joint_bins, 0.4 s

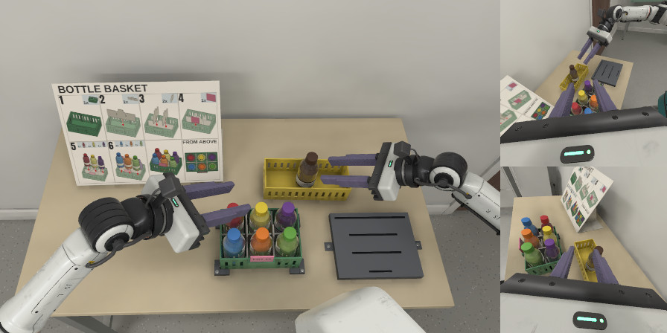R joints 88 63 -77 105 -72 48 -19, 556 -145 1007, 45 69 -57, 84 -55 0, 46. L joints 99 62 -62 114 -64 65 -5, 444 101 1142, 34 -75 -57, -91 -42 1, 46. Torso joints 274. Base. Camera 112 141 1812, 51 -10 -85, -15 -99 3

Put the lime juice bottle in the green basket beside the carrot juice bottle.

129 128 128 128 128 129 128 92 135 132 131 95 162 155 84 92 127 128 128 128
